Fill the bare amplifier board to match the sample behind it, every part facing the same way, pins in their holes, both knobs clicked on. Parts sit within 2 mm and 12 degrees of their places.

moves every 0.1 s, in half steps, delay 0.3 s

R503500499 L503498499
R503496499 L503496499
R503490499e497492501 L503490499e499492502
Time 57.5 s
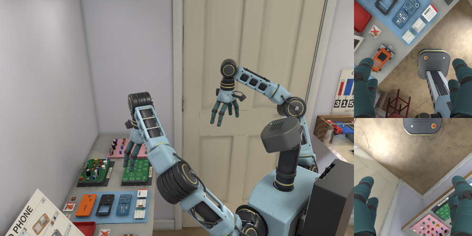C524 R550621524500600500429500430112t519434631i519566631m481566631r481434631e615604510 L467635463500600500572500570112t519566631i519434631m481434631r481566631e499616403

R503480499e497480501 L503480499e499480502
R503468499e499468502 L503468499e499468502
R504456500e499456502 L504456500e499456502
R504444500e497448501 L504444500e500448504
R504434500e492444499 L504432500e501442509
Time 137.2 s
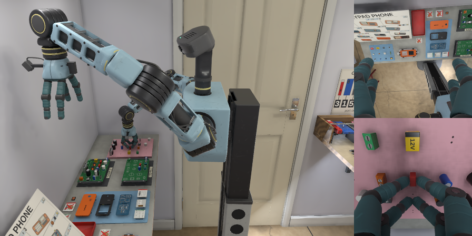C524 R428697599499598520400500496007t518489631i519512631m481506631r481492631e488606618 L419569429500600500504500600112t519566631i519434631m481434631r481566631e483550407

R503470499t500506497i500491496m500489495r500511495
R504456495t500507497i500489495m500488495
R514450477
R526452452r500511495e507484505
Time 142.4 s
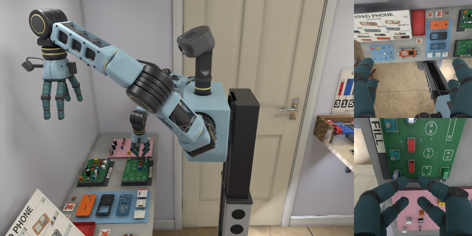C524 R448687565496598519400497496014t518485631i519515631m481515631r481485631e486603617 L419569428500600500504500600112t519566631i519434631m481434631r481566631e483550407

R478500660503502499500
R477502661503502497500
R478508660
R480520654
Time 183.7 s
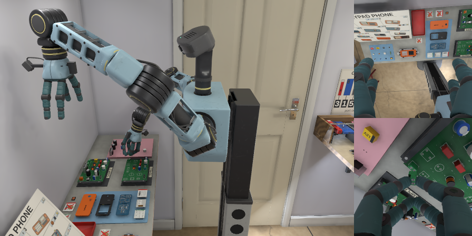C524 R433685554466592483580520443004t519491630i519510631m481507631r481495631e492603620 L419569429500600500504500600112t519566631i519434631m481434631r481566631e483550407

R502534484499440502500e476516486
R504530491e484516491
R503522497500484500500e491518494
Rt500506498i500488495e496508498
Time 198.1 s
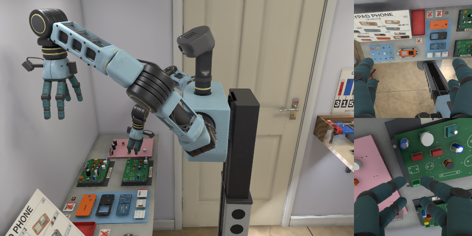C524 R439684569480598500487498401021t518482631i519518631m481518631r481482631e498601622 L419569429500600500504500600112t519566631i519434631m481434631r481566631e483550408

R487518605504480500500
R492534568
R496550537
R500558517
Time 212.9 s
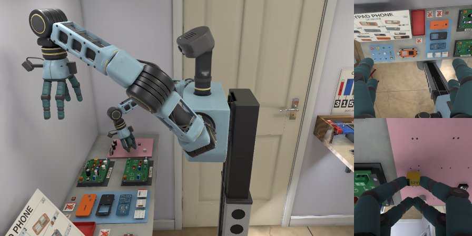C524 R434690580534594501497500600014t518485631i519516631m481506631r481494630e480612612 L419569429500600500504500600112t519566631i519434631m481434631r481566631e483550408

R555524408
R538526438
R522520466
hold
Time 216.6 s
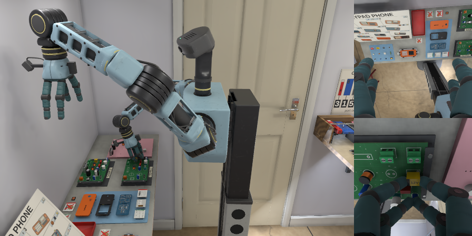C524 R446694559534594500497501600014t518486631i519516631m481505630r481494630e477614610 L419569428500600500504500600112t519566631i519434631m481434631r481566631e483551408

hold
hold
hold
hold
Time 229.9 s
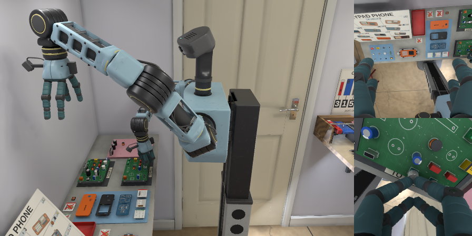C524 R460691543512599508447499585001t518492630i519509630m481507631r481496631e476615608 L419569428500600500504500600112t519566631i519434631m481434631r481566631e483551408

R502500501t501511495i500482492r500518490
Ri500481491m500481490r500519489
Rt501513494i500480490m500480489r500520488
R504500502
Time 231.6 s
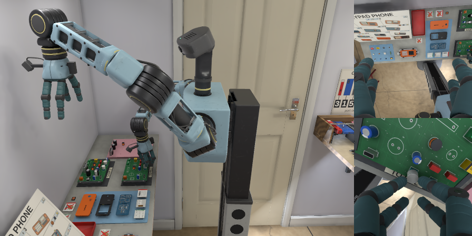C524 R460690543513599508447500585019t519482631i519517631m481517631r481483631e476615608 L419569428500600500504500600112t519566631i519434631m481434631r481566631e483551408

R470470548505496493500
R451478577506494490500e520472521
R432486608510494487500
R421492625510492485500
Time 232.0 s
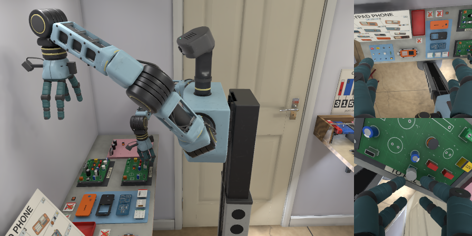C524 R459687544513599508447500585020t519482631i519518631m481518631r481482631e477613610 L419569428500600500504500600112t519566631i519434631m481434631r481566631e483551408

R417494635511492483500
R413496639514490482500
R413496639514490482500
R413496639516490483500
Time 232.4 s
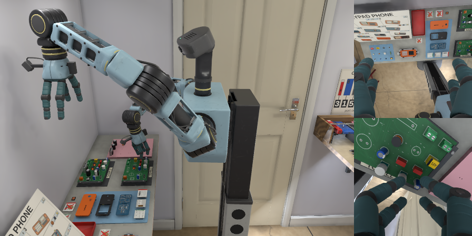C524 R447685563521597514443500582020t519482631i519518631m481518631r481482631e481609613 L419569429500600500504500600112t519566631i519434631m481434631r481566631e483551408

R413496639515490484500
R413496639515490484500e461498469
R418496633514490486500e453500461
R425496621514492486500e448502453
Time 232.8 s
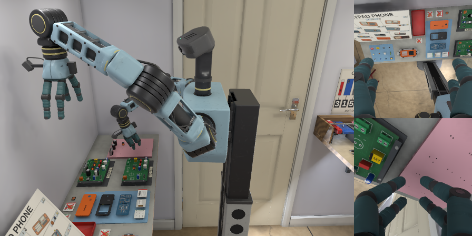C524 R435684582529594520440501580020t519482631i519518631m481518631r481482631e479609612 L419569429500600500504500600112t519566631i519434631m481434631r481566631e483551408

R443502591512492492500
R462510562509494495500
R480526533
R492542514
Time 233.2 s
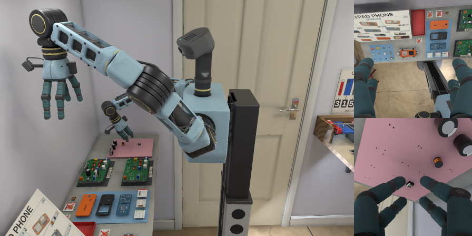C524 R423684602536589527437502577020t519482631i519518631m481518631r481482631e472609606 L419569429500600500505500600112t519566631i519434631m481434631r481566631e483551408

R498554504
R500554500
R500544500
R503528499
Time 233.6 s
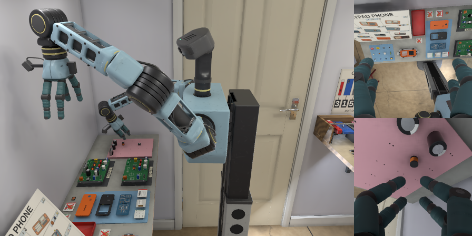C524 R419688608537588530435501576020t519482631i519518631m481518631r481482631e469612602 L419569429500600500505500600112t519566631i519434631m481434631r481566631e483551408

R503514499
hold
hold
hold
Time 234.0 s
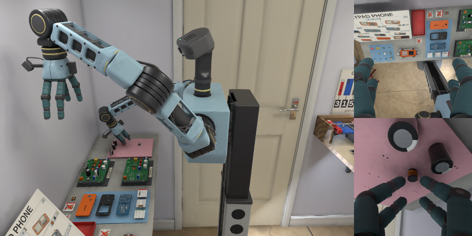C524 R419695608537588531435501576020t519482631i519518631m481518631r481482631e468615601 L419569429500600500504500600112t519566631i519434631m481434631r481566631e483551408

hold
R503502499t500504500i500495500m500495500r500505500
R503502499502500501500
R503502499t500504500i500495500m500495500r500505500
Rt500504500i500495500m500495500r500505500
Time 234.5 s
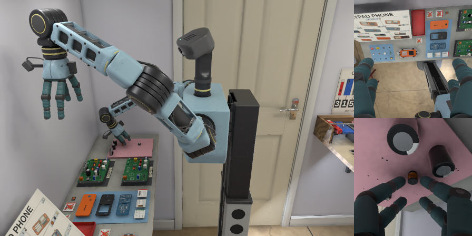C524 R419696608536588531435500576019t519482631i519518631m481517631r481483631e468616601 L419569429500600500504500600112t519566631i519434631m481434631r481566631e483551408

Rt500499500i500499500m500495500r500505500
Rt500499500m500495500r500505500
Ri500500499m500495500r500505500
Rm500495500r500505500
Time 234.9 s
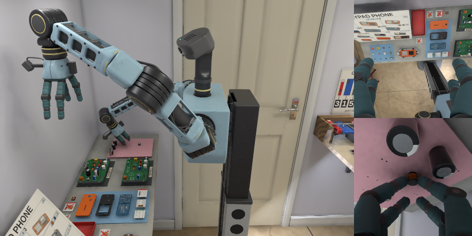C524 R419696608536588532435500576013t518485631i519514632m481510631r481490631e468616601 L419569429500600500504500600112t519566631i519434631m481434631r481566631e483551408

Rt500502499i500495498m500497498r500503498
Rt500505498i500490497m500493496r500507496
Rt500508497i500487495m500490494r500510494
hold
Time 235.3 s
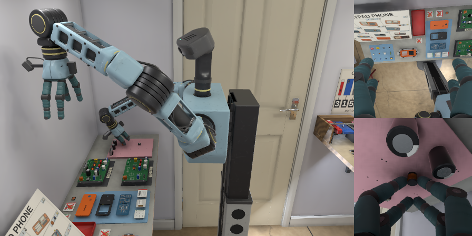C524 R419696608536588532435500576013t519485631i519514631m481507631r481493631e468616601 L419569429500600500504500600112t519566631i519434631m481434631r481566631e483551408

R503494499i500489496m500491496
R503488499r500508496
R503470499
R505452493
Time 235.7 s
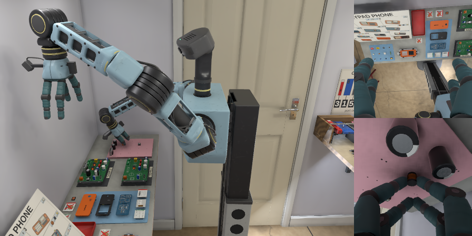C524 R419696608536588532435500576010t519486630i519512631m481506630r481494630e468616601 L419569429500600500504500600112t519566631i519434631m481434631r481566631e483551408

R512438475
R524434451
R540444419e514470519
R553460390e507478509
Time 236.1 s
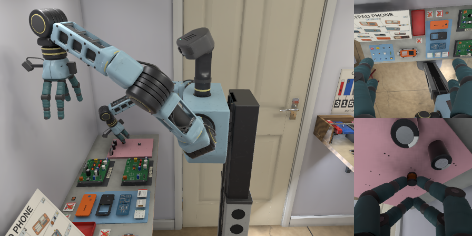C524 R419690607536588532435499576010t519486630i519512631m481506630r481494630e469613603 L419569429500600500504500600112t519566631i519434631m481434631r481566631e483551408

R562476370e498490499
R568490359e494496493
R570496356
R572500354
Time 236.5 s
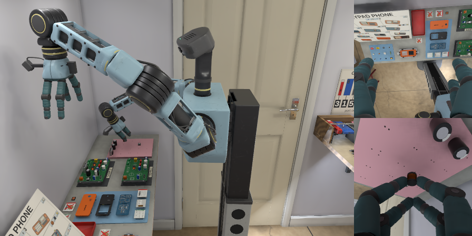C524 R425683593535588532435499576010t519486630i519512631m481506630r481494630e472609606 L419569429500600500504500600112t519566631i519434631m481434631r481566631e483550408

R570502356
R570506360
R561514378
R549526401e472520458
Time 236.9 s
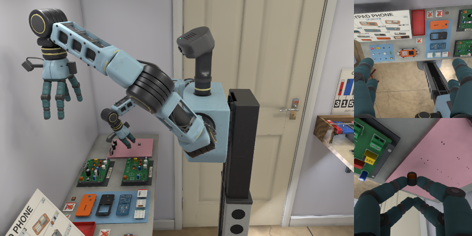C524 R435683571535588532435498576010t519486630i519512631m481506630r481494630e469610603 L419569428500600500504500600112t519566631i519434631m481434631r481566631e483551408

R533540434e479522466
R521544463e486520475
R510538485
R506526496
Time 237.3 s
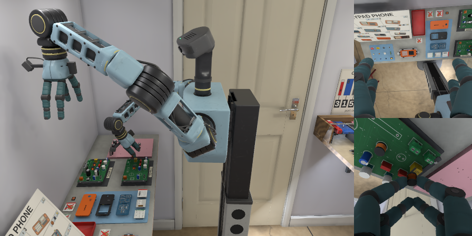C524 R443686554536588532435499576010t519486630i519512631m481506630r481494630e465613596 L419569428500600500504500600112t519566631i519434631m481434631r481566631e483551408

R503514499
hold
hold
hold
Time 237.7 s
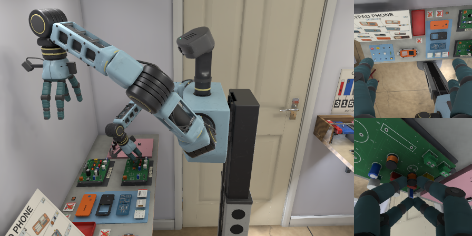C524 R444691553536588532435499576010t519486630i519512631m481506630r481494630e464615595 L419569428500600500504500600112t519566631i519434631m481434631r481566631e483551408

R502500501
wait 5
R504500502
hold
hold
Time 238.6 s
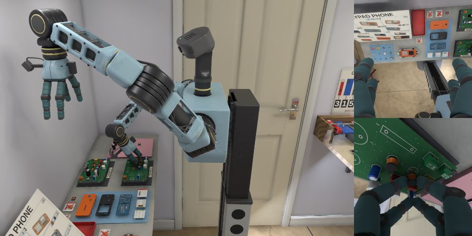C524 R444692553536588532435500576010t519486630i519512631m481506630r481494630e464616595 L419569428500600500504500600112t519566631i519434631m481434631r481566631e483551408

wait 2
R501500503497500503500
R501502503496500505500
R500502504496500505500
R503504503
R503504503498500504500
R502504501
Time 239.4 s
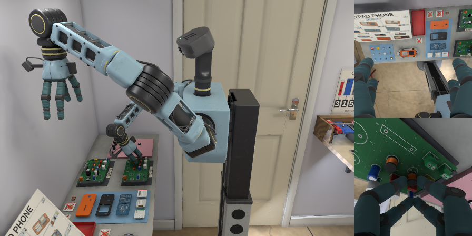C524 R444692553535589530435500576010t519486630i519512631m481506630r481494630e465616596 L419569428500600500504500600112t519566631i519434631m481434631r481566631e483551408

R502504501
R502506501
R502506501
R502506501
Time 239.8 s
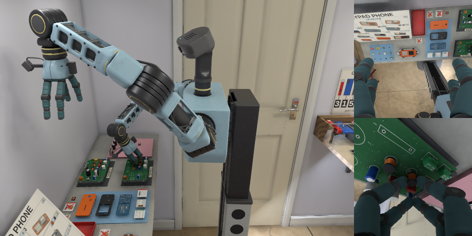C524 R444693553534589530435499576010t519486630i519512631m481506630r481494630e465616596 L419569428500600500504500600112t519566631i519434631m481434631r481566631e483551408

R503506499
R502506501
hold
R502502501
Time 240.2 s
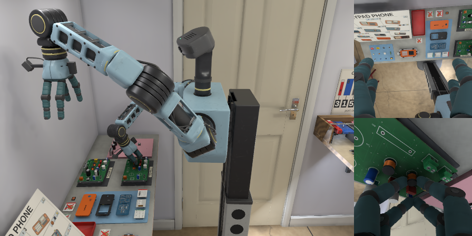C524 R444694553534589530435499576010t519486630i519512631m481506630r481494630e465616596 L419569428500600500504500600112t519566631i519434631m481434631r481566631e483551408

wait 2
R502500501t500503499i500494498m500496498r500504498
R502498501t500499500i500499500m500500501r500499500
Rt500498500i500502500m500502500r500498500
Rt500496500i500504500m500504500r500496500
R502494501t500495500i500506500m500510500r500491500
R502488501t500495501i500506500m500510501r500490501
R502470501t500499501i500504500m500509501
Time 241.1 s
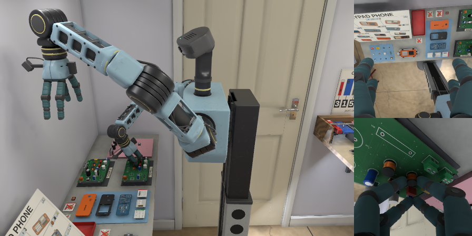C524 R444694553533589530435499576013t518484630i519513631m481507631r481492630e465616596 L419569428500600500504500600112t519566631i519434631m481434631r481566631e483551408

R500454506t500501500
R488434525497500501500t500502500
R471426549496500505500r500498500
R448430580493500508500
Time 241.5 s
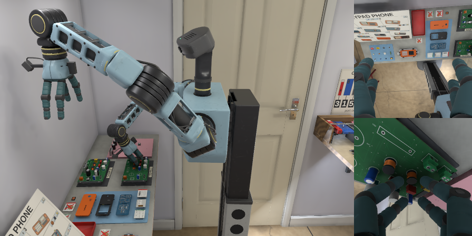C524 R444692553533590530435499576023t518479631i519519631m481517631r481483631e465615597 L419569428500600500504500600112t519566631i519434631m481434631r481566631e483551408

R431444610489500511500r500499500e540462551
R419464631488500513500e541472547
R412480641488500514500e536480538
R409496644488500514500e526492526
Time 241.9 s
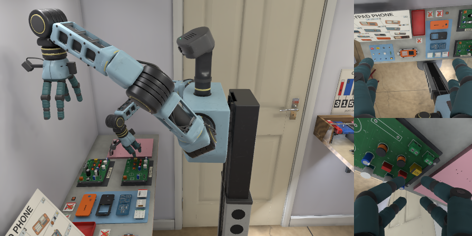C524 R439681561531591527435499576022t518481631i519519631m481519631r481481631e470610604 L419569428500600500504500600112t519566631i519434631m481434631r481566631e483551408

R408508646490500515500e516498515
R408524646490500515500
R410540641489500517500
R424550622491500516500
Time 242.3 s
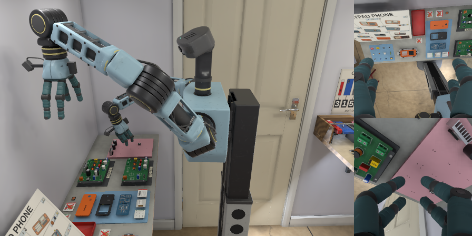C524 R423679584524595519435501576022t518481631i519519631m481519631r481481631e475607609 L419569429500600500504500600112t519566631i519434631m481434631r481566631e483550408

R440554599495498513500
R463544565498498510500
R479530535500498506500
R492516514
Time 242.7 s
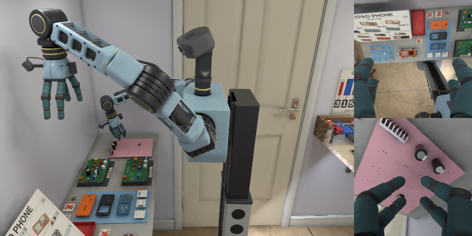C524 R411684602519597513436502577022t518481631i519519631m481519631r481481631e474610607 L419569429500600500504500600112t519566631i519434631m481434631r481566631e483551408

hold
hold
hold
hold
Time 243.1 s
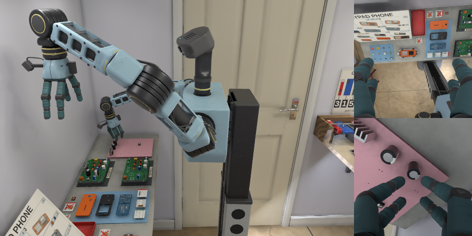C524 R408689609516598513435501576022t518481631i519519631m481519631r481481631e472612606 L419569429500600500504500600112t519566631i519434631m481434631r481566631e483551408

hold
hold
R503498497
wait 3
R501500498t500497500i500502500m500503500r500497500
R501506498500502500500
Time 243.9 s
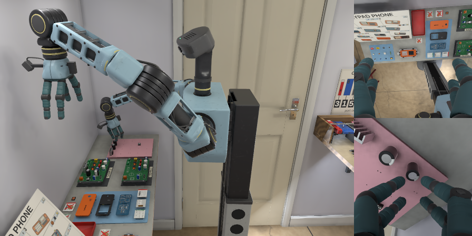C524 R407689609515598513435500576022t518481631i519519631m481519631r481481631e472612606 L419569429500600500504500600112t519566631i519434631m481434631r481566631e483551408

R502514496t500498500i500502500r500498500
R503522497
R503522499
R503518499
hold
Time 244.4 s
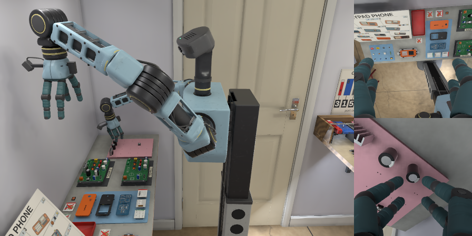C524 R407691608516598513436500577027t518479631i519521631m481522631r481479631e472613605 L419569429500600500504500600112t519566631i519434631m481434631r481566631e483551408

hold
hold
hold
R502500501499500502500t500505500i500495500m500494500r500505500
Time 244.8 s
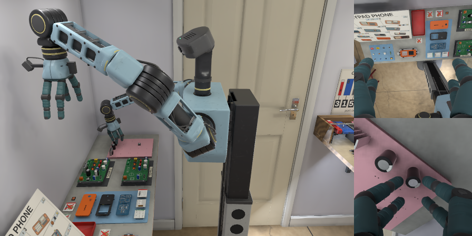C524 R407694608516598513436500577027t518479631i519521631m481522631r481479631e471614604 L419569429500600500504500600112t519566631i519434631m481434631r481566631e483551408

R504502502
Rt500505500i500495500m500494500r500505500
Rt500505500i500495500m500494500r500505500
R503500499t500500499i500499500m500494500r500505500
Rm500494500r500505500
Rt500499499i500500499m500494499r500505500
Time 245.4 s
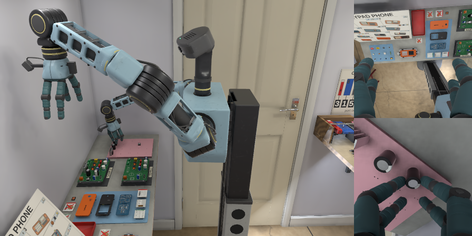C524 R407694608515598513436500577019t518483632i519518632m481515631r481484631e472615605 L419569429500600500504500600112t519566631i519434631m481434631r481566631e483551408

Rm500494499r500505500
Rt500499501m500494500r500505500
Rr500505500
Rr500505500
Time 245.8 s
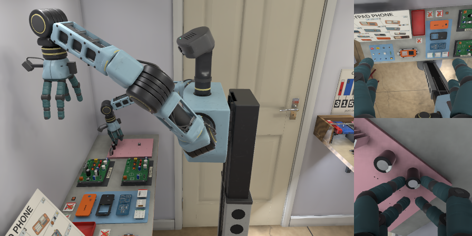C524 R407694608515598512436500577020t518482631i519518631m481509631r481489631e472615605 L419569429500600500504500600112t519566631i519434631m481434631r481566631e483551408

Rt500504499i500494499m500496498r500505498
Rt500508497i500489497m500490495r500510495
Rt500509497i500487496m500488494r500512494
R503494499
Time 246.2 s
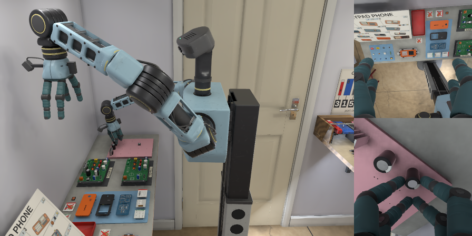C524 R407694608515598513436500577020t518481631i519518631m481506632r481493632e472615605 L419569429500600500504500600112t519566631i519434631m481434631r481566631e483551408

R503488499
R503470499
R506452496500496500500
R510434485500478500500
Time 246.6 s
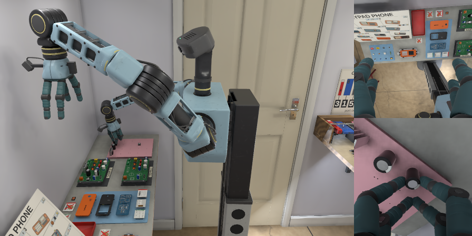C524 R407694608515598513436500577017t518483631i519516631m481505631r481494631e472614605 L419569429500600500504500600112t519566631i519434631m481434631r481566631e483551408

R519426469500456500500e521460528
R530434447500426500500
R540448428500404500500
R546468413501388498500
